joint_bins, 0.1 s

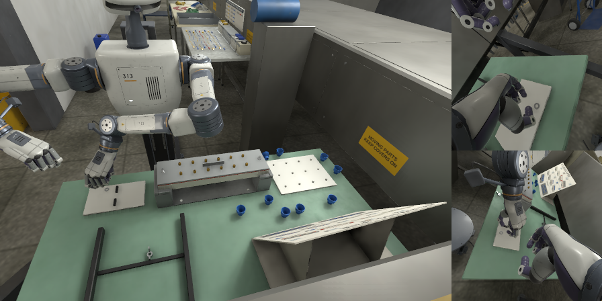R joints 80 88 -73 123 115 -66 -38, 396 -295 174, 0 0 -100, 34 94 0, 10, tips 18 29 106, 18 65 108, 7 44 74, -10 40 66, -22 39 59. L joints 88 -2 -104 111 45 -70 85, 372 -176 48, 0 0 -100, -77 64 0, 12, tips 18 -28 107, 18 -65 108, 7 -44 74, -10 -40 66, -22 -39 59. Torso joints 632. Base. Camera 990 97 690, -73 21 -65, 24 97 5

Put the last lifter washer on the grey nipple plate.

128 128 128 128 128 128 128 26 128 128 128 128 128 128 128 128 128 128 128 128 128 128 128 128 128 128 128 128 128 128 31 128 128 128 128 128 128 128 128 128 128 128 128 128 128 128 128 128 128 128
